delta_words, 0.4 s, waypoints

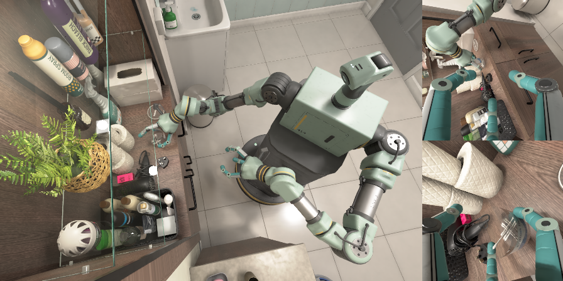R -276 942 379, -73 61 -31, 56 79 24, 97, tips 0 -67 147, 45 24 148, -46 24 148. L 64 863 245, -70 54 47, 66 74 14, 67, tips 0 41 147, 36 -21 147, -36 -21 147. Camera 1912, -1 94 35, 100 1 0

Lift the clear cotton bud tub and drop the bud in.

R right 25 up 25 away 15 cw 1 open 15t500492499i510506499m491506499 L right 0 open 1t500500500i500500500m500500500
